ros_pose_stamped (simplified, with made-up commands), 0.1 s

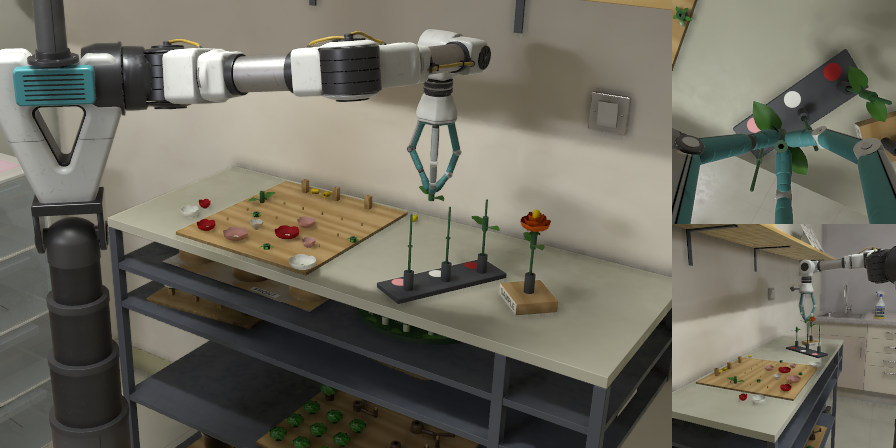R 55 -745 217, 1 0 -100, -74 -67 0, 7, tips 0 -12 199, 7 3 199, -9 5 199. Base. Camera -1778 -198 927, 91 -17 -39, -18 -98 1
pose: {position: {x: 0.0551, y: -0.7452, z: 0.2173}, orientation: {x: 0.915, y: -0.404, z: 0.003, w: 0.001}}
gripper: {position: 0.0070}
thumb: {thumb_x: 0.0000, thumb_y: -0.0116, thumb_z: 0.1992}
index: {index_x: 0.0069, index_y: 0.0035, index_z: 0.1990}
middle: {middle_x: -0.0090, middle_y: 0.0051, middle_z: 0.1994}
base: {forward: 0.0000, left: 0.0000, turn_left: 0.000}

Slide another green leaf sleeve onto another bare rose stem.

pose: {position: {x: 0.0230, y: -0.7602, z: 0.2270}, orientation: {x: 0.913, y: -0.408, z: -0.001, w: 0.001}}
gripper: {position: 0.0000}
thumb: {thumb_x: 0.0000, thumb_y: -0.0001, thumb_z: 0.1955}
index: {index_x: -0.0046, index_y: -0.0050, index_z: 0.1938}
middle: {middle_x: 0.0032, middle_y: -0.0046, middle_z: 0.1934}
base: {forward: 0.0000, left: -0.0001, turn_left: 0.000}
